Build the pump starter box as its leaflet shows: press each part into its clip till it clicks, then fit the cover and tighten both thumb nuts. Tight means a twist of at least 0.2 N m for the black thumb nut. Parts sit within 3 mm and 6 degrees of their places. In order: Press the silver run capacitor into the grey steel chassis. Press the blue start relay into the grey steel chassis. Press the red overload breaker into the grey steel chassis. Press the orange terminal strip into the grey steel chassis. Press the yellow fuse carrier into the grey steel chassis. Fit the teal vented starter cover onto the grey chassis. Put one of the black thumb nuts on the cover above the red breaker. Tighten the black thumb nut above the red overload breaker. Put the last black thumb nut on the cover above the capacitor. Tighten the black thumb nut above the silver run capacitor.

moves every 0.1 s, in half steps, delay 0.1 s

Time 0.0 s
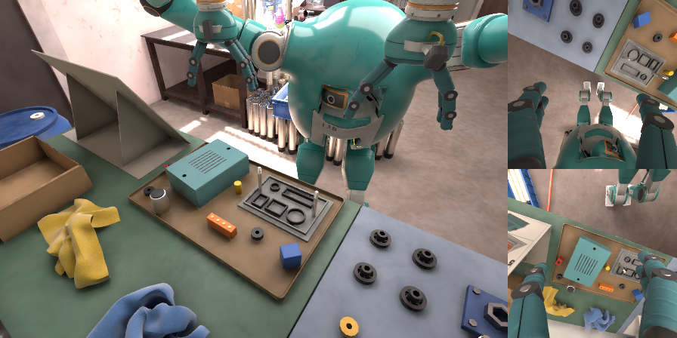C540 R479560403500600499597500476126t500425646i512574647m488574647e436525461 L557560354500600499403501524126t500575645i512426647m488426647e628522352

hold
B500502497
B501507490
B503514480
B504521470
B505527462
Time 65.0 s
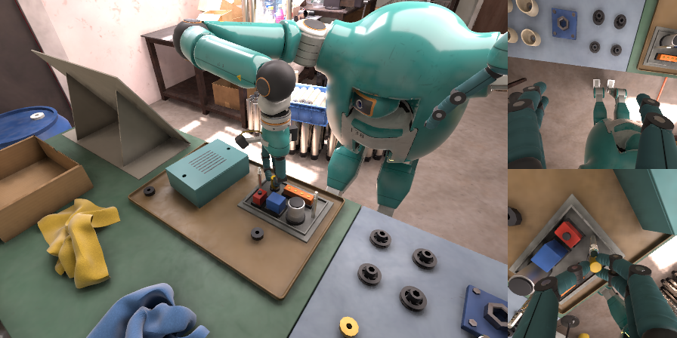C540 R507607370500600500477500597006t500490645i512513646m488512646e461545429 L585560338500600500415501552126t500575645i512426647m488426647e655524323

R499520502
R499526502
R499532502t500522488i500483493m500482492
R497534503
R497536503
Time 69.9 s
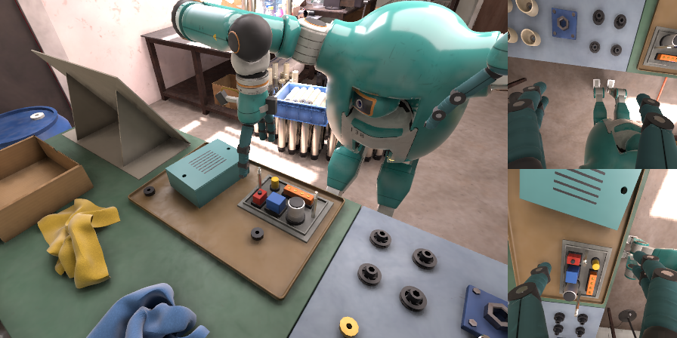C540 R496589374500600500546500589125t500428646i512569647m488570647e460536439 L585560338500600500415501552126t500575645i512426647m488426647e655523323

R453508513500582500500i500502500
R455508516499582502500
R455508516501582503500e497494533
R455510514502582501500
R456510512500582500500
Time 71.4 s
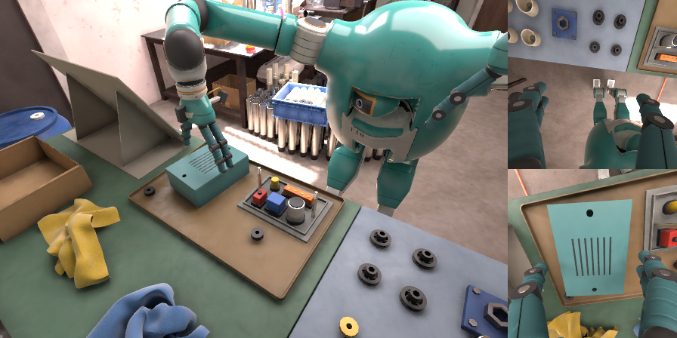C540 R466595383500600500572500431126t500424645i512574647m488574647e458536458 L585560338500600500415501552126t500575645i512426647m488426647e655523323

hold
R504518502502498501500
R505536504
R501542503
R499536502
R502522501
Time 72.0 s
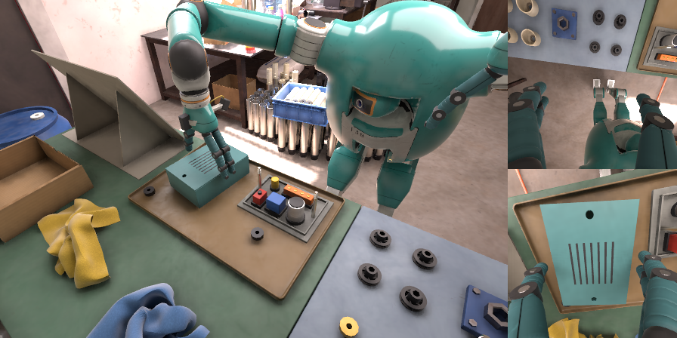C540 R466601384500600501573501432126t500424645i512574647m488574647e457538457 L585560338500600500415501552126t500575645i512426647m488426647e655523323

R500508500
hold
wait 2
Rt500506501i500495500m500495500
hold
Rt500505500
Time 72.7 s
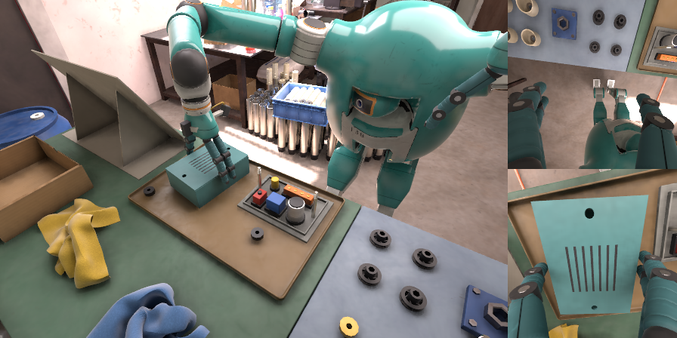C540 R466604384500600500573500432126t500426645i512573647m488573647e457539457 L585560338500600499415501552126t500575645i512426647m488426647e655523323

Rt500503499i500496499m500496499
Rt500503500i500496500m500496500
Rt500503500i500496500m500496500
Rt500503500i500495500m500495500
Rt500499500i500499500m500499500
Rt500515503i500489502m500489502
Rt500532503i500477503m500477503
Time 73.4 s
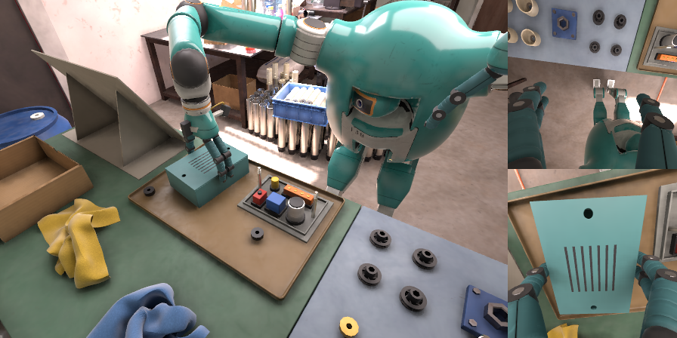C540 R466604384500600500573501432116t500431645i512565646m488565646e457539457 L585560338500600500415501552126t500575645i512426647m488426647e655523323

Rt500545501i500467503m500467503
Ri500467502m500467502
R501486498t500544499i500465501m500465501
R501462498
R509432495500492500500
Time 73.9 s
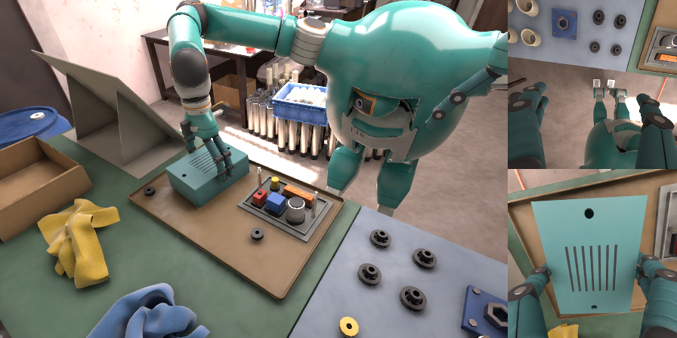C540 R466602384500600501573501432111t500436646i512564647m488564647e457538457 L585560338500600500415501552126t500575645i512426647m488426647e655523323

R519410490500478500500
R537412478500460500500e508470475
R554432468500442500500
R570456461500428500500
R576472457500422500500
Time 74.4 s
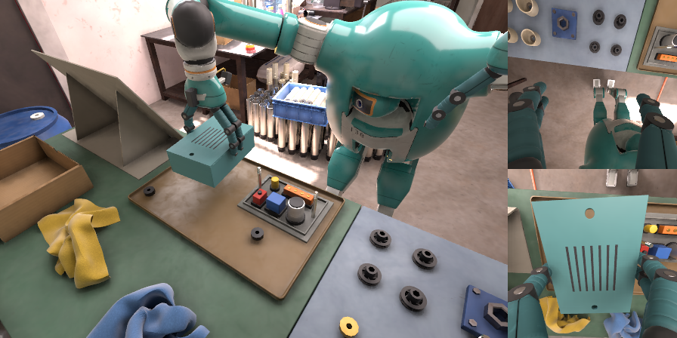C540 R476582378500600500592500462111t500436646i512564647m488564647e459532449 L585560338501600499415501552126t500575645i512426647m488426647e655523323

R578480456500418500500
R578486456501416498500
R578490456501416498500e520494430
R578494456500418500500e524492430
R573498458500424500500e525498434
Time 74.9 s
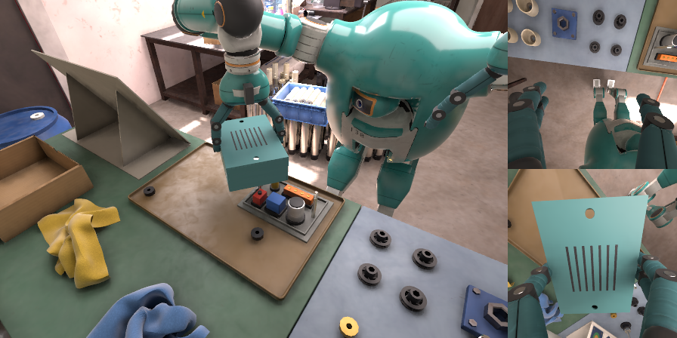C540 R495578368500600500595500531111t500436646i512564647m488564647e462531434 L585560338501600499415501552126t500575645i512426647m488426647e655523323

R567502463500428500500e525502439
R555514471498440499500
R538530481498460499500
R519546490501480498500
R508556497501492498500
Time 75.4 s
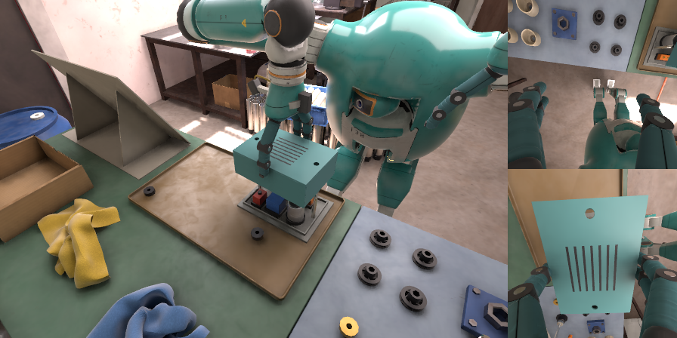C540 R511581359499600500562501579111t500436646i512564647m488564647e468533419 L585560338500600499415501552126t500575645i512426647m488426647e655523323

R501558498
R499556502
R499540502
R500518500
hold
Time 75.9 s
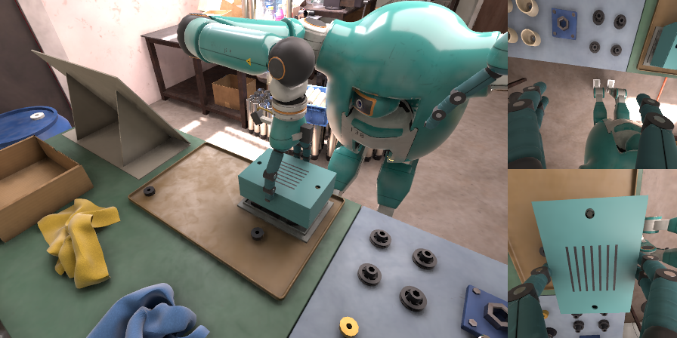C540 R512595359500600500559500581111t500436646i512564647m488564647e467540418 L585560338500600500415501552126t500575645i512426647m488426647e655523323

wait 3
Rt500542499i500463501m500464501
hold
hold
R499500502499500502500
R497504501498500504500
R497506501
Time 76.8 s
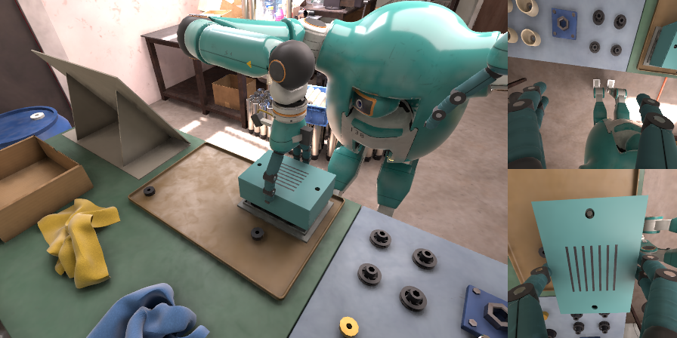C540 R512596359499600500559501581111t500436646i512564647m488564647e466541418 L585560338500600500415501552126t500575645i512426647m488426647e655523323

R500506500
R502508501e499498502
R502510501e500500500
R500512500e500500500
R500512500
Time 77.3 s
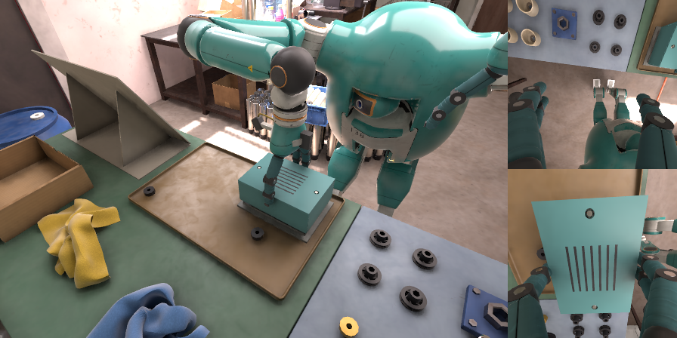C540 R512598359498600499559501581111t500436646i512564647m488564647e466541418 L585560338500600500415501552126t500575645i512426647m488426647e655524323

R500512500
R500514500
R500512500
R500510500
R500506500
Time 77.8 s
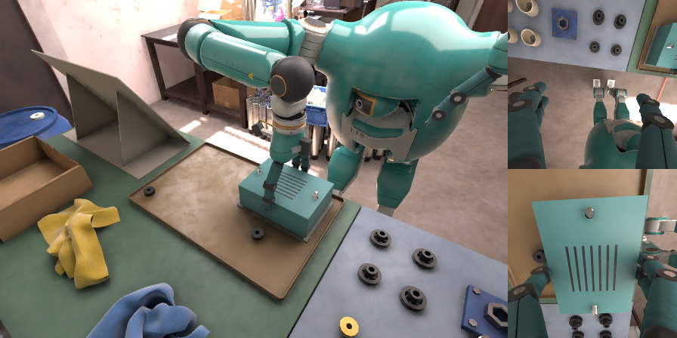C540 R512602359498600499559502581111t500436646i512564647m488564647e466542417 L585560338500600500415501552126t500575645i512426647m488426647e655523323

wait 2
Rt500521502i500481502m500482502
R500498500t500500501i500500501m500500501
Rt500499500i500502500m500502500
R500494500t500498500i500503500m500503500
R500486500t500498500i500503500m500503500
R500474500t500492500i500507500m500507500
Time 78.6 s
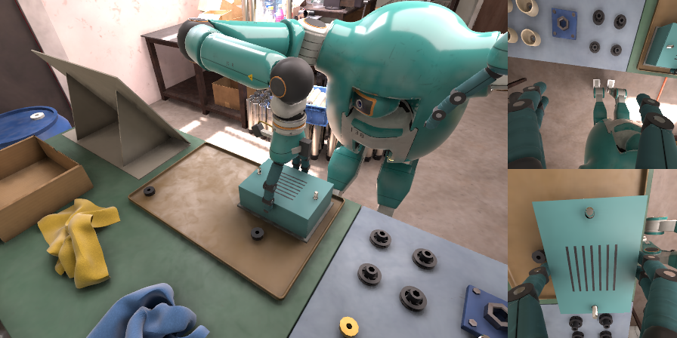C540 R512602359499600499559501581117t500433646i512567647m488567647e466542417 L585560338500600500415501552126t500575645i512426647m488426647e655523323

R500460500i500505500m500505500
R500454500
R500468500t500499500
hold
Rt500501500
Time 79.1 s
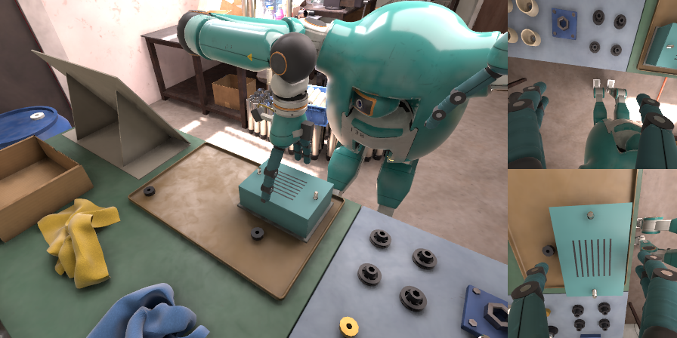C540 R512593359498600499559502581126t500425646i512573647m488573647e467539418 L585560338500600499415501552126t500575645i512426647m488426647e655523323

hold
R500496500t500504500i500496500m500496500
R496478500500502500500t500511500i500488500m500488500
R484460502500504500500t500511500i500488500m500488500
R447466509500514500500t500510499i500489499m500489499
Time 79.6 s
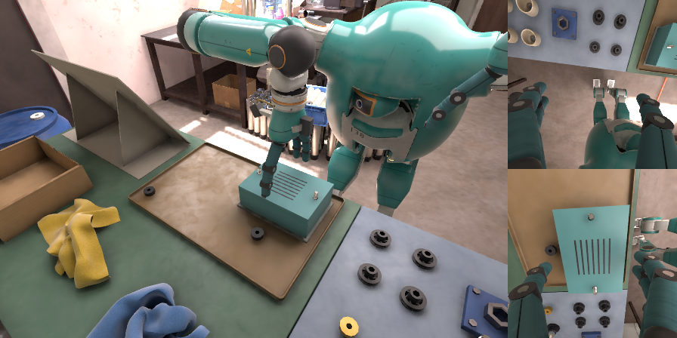C540 R511589359499600499560501580115t500433646i512565647m488565647e467538418 L585560338500600500415501552126t500575645i512426647m488426647e655523323

R407484516500524500500t500507499i500489499m500489499e474494559
R386504520500530500500t500506500i500488500m500489500e473498567
R382518519500532500500t500505500i500487500m500487500
R383524517500532500500t500506500i500487501m500487501
R382524519500530500500t500508500i500488500m500488500
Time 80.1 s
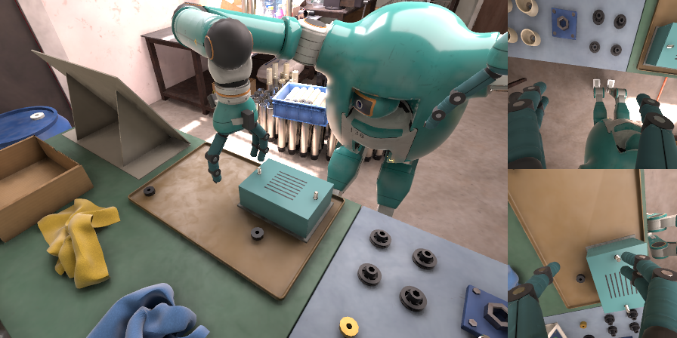C540 R482589363499600499579501561084t500445646i512546646m488546647e460538435 L585560338500600499415501552126t500575645i512426647m488426647e655524323

R384528520500530500500t500509500i500488500m500488500
R384530520500532500500t500509500i500488500m500488500e490510535
R384530520500532500500t500509500i500488500m500488500e493508527
R385528518499530502500t500509500i500488500m500488500e495510517
R384532520501530503500t500509500i500495500m500495500
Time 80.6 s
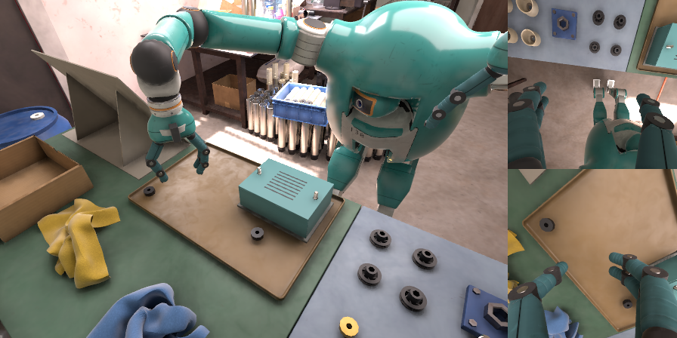C540 R453596368500600500592500538057t500456646i512530647m488530647e458541442 L585560338500600499415501552126t500575645i512426647m488426647e655523323

R392528516499528502500t500512500i500495500m500495500
R417524514500522500500t500512500
R442516511500516500500t500512500
R470506505501508503500t500508498i500492498m500492498
R491502501t500503500i500499500m500499500
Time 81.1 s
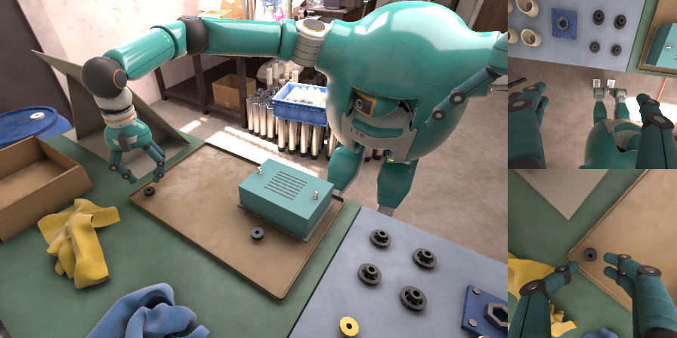C540 R430602372500600500598500518032t500474646i512523646m488523647e457545442 L585560338500600499415501552126t500575645i512426647m488426647e655523323

Rt500502500i500501500
hold
hold
R501522498498502499500
R501544498
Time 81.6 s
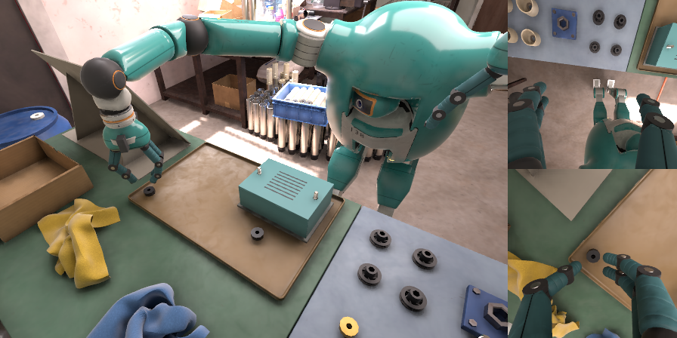C540 R430603372499600500598501518031t500476646i512523646m488523647e457545441 L585560338500600499415501552126t500575645i512426647m488426647e655523323

R500548500
R500538500
R500522500
R500508500
hold
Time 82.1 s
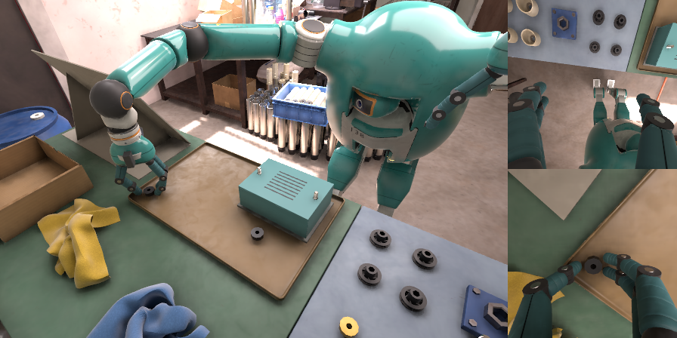C540 R430612372500600500599500517031t500476646i512523646m488523647e457549442 L585560338500600499415501552126t500575645i512426647m488426647e655523323

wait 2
Rt500505500i500495500m500495500
hold
Rt500505500m500495500
Rt500505500i500495500m500495500
Rt500504500i500495500m500496500
Rt500506498i500496499m500495499
Rt500518491i500487494m500486494
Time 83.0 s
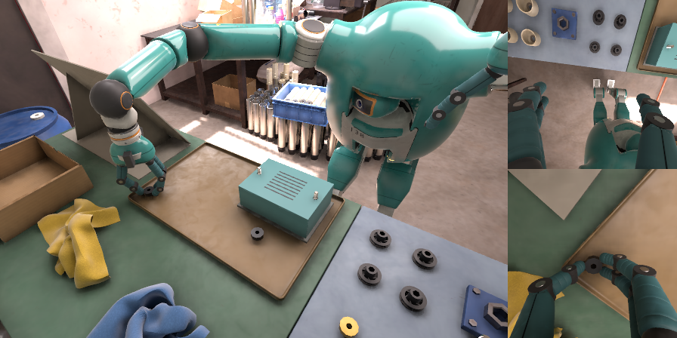C540 R430612372500600500599500517019t500481646i512518647m488517647e457549442 L585560338500600499415501552126t500575645i512426647m488426647e655523323

Rt500528484i500479490m500478489
R504490500500496500500t500524488i500482492m500481491
R515470500500490500500i500482493m500480491e502480505 Le500500500
R538456498500476500500t500525487i500481492m500478490
R566456497501456498500t500526487i500480492m500477490
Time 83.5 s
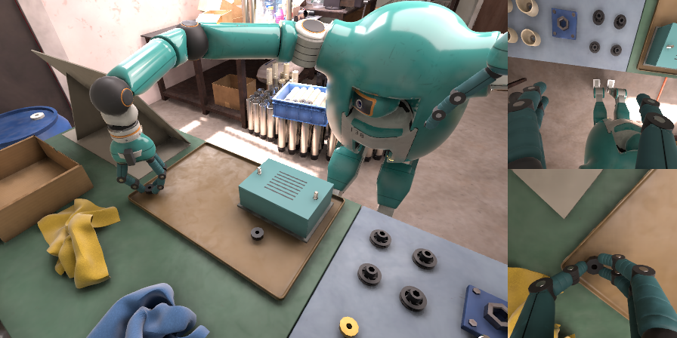C540 R431610372500600500598500521015t500484644i512516645m488516646e457547442 L585560338500600500415501552126t500575645i512426647m488426647e655523323

R590458496501438498500
R608460494500426500500t500525487
R617462494500420500500
R619462494501418498500e505480493
R619464494501418498500t500524488m500478490e507478483
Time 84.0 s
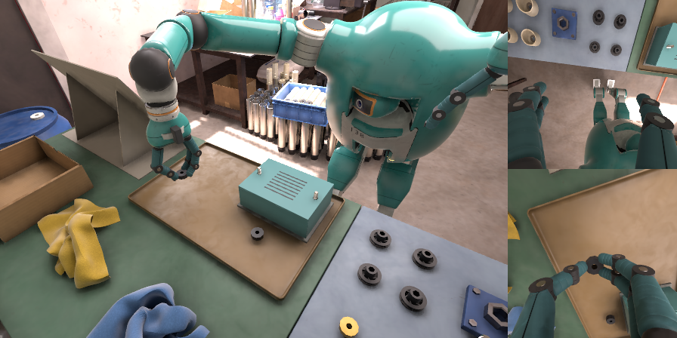C540 R456598371499600499570501572014t500485644i512516646m488516646e457543446 L585560338500600500415501552126t500575645i512426647m488426647e655523323

R621466493501416498500
R617468494501420498500
R610472495501424498500
R593480495501436498500
R571492496501452498500t500523489i500481492
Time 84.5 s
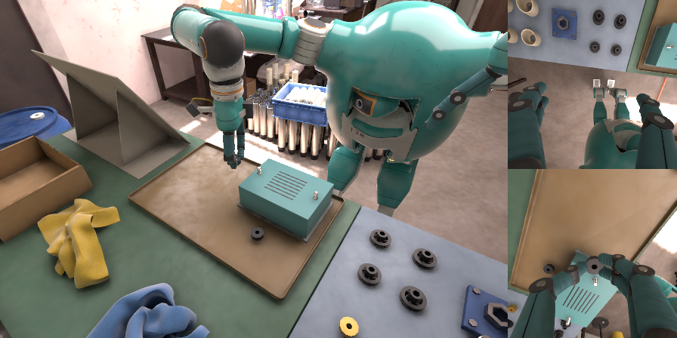C540 R488589369499600499501501600014t500485644i512516646m488516646e459539438 L585560338500600500415501552126t500575645i512426647m488426647e655523323

R542500498501472498500
R517502500501488498500
hold
hold
hold
